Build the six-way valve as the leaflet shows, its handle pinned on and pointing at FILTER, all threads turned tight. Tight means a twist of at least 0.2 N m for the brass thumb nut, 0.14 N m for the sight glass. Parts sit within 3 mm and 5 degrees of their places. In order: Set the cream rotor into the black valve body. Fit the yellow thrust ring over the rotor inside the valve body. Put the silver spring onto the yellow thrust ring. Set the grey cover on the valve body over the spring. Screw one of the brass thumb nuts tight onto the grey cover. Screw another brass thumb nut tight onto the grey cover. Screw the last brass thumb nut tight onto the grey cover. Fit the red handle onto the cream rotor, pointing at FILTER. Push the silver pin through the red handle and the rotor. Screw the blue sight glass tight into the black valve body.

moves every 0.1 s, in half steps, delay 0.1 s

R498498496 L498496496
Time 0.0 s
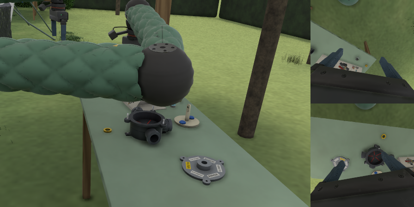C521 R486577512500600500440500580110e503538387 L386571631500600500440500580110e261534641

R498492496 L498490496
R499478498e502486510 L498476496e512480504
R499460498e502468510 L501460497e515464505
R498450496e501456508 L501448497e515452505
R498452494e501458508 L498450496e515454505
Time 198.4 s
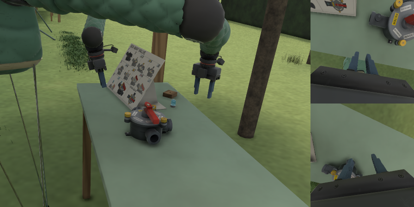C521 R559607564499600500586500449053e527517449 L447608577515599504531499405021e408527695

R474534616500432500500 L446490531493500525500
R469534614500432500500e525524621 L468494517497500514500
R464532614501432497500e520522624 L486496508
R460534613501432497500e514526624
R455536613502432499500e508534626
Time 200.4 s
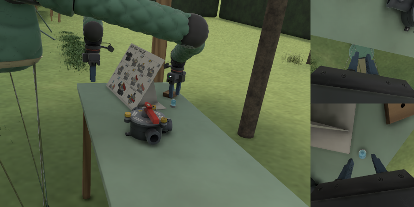C521 R537636632500600500561500580053e530534515 L437607583501600500531499405021e402525700

R500544500
R500544500
R498536501
R496526500
R497516499
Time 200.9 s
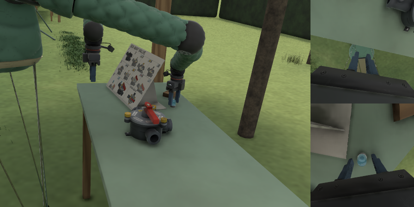C521 R537647632500600500561501580053e528540517 L437607583501600500531499405021e402525700

R497506499
hold
hold
R496498502500500500460
R496498502500500500460
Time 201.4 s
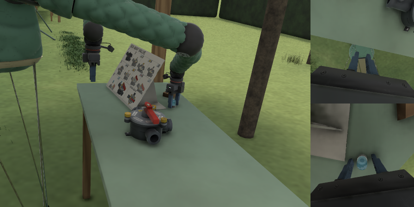C521 R537649632500600500561500580052e527540517 L437607583501600500531499405021e402525700

R497496499500500500460
R497496499500500500469
hold
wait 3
R500484494499498498500
R502470484499494498500
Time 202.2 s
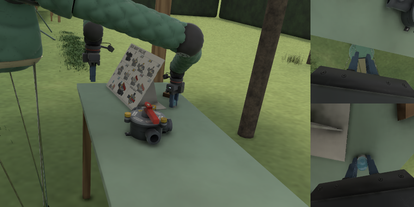C521 R537649632499600500560500580027e528540517 L437607583501600500531499405021e402525700

R513454458500484500500
R523448428500474500500
R532450398500464500500e517464413
R536462382500458500500e513468404
R538466377501458502500e508472402
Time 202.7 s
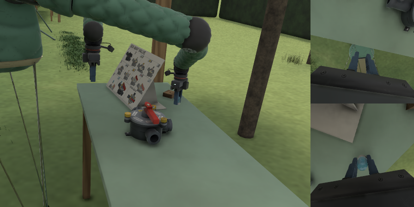C521 R543639615501600500542500591027e532530496 L437607583501600500531499405021e402525700

R533466374498456501500
R519460378498456501500
R499458382498456501500
R466454395500458500500
R433450415500458500500
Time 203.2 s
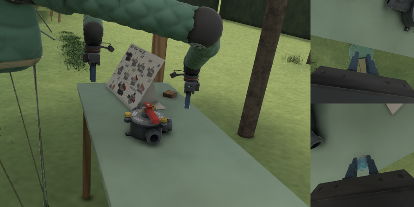C521 R548629583500600500503500600027e530522465 L437607583501600500531499405021e401525700

R402452445498456501500e490478450
R380456471498456501500e496478474
R371462496498456501500
R366468505498456501500
R364472512500456500500
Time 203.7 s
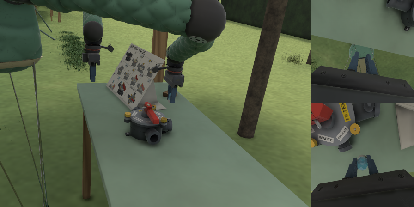C521 R521619573500600500465500594027e529517456 L437607583501600500531499405021e401525700

R371480511500458500500e510502535
R390504510501460502500e510510546
R417528508499466503500
R450538505498478501500
R477532503500488500500
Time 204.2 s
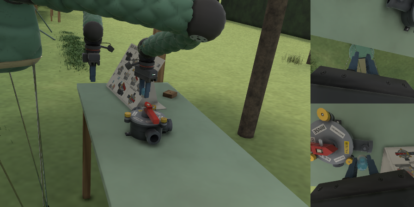C521 R494620575500600500435500576027e530519464 L437607583501600500531499405021e401525700

R494518500
hold
hold
hold
R496500502
